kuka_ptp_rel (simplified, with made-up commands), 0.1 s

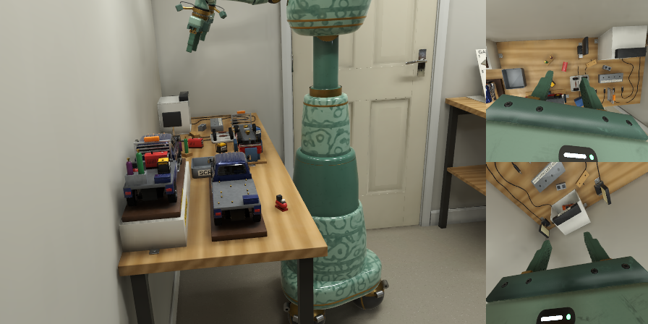R joints 33 30 -34 85 59 -99 68, 529 -287 1227, 34 -7 -94, 19 98 0, 63. L joints 56 6 -79 67 64 -85 -99, 518 0 1209, 35 -4 -94, -13 -99 -1, 52. Torso joints 742. Base. Camera 201 1775 1348, 8 -94 -33, -100 -6 -6

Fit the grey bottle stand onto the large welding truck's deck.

R: PTP_REL {A1 -0.45, A2 -0.23, A3 0.35, A4 -0.13, A5 -0.55, A6 0.35, A7 -0.39}
L: PTP_REL {A1 -0.32, A2 -0.09, A3 0.18, A4 -0.27, A5 -0.42, A6 0.24, A7 -0.25}
SET_torso({t1 -8.7})
